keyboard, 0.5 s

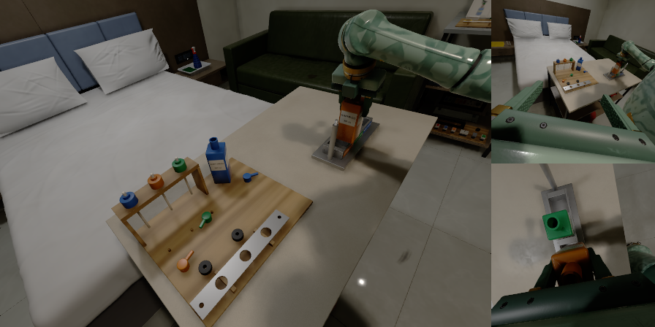R 266 342 565, 19 96 20, 73 0 -68, 52. L -18 84 -228, -25 35 90, 97 6 25, 110. Base. Camera 509, -8 67 74, 99 12 0

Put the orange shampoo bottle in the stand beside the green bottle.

R> a12 f20 w12 x6
